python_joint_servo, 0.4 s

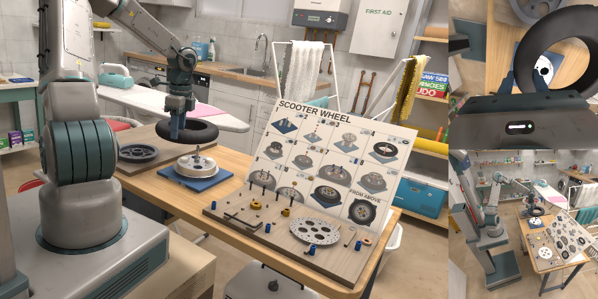R joints -64 37 -65 112 40 58 55, 495 116 147, -2 0 -100, 97 25 -2, 40. Torso joints 550. Base. Camera -304 -491 482, 82 45 -35, 51 -85 10
arm.servo_j([-1.110, 0.650, -1.133, 1.953, 0.696, 1.021, 0.962])
arm.gripper.move(0.040)
torso.move(0.550)
base.move(0.000, 0.000, 0.000)

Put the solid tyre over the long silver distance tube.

arm.servo_j([-1.056, 0.573, -1.158, 2.147, 0.695, 0.879, 0.790])
arm.gripper.move(0.030)
torso.move(0.551)
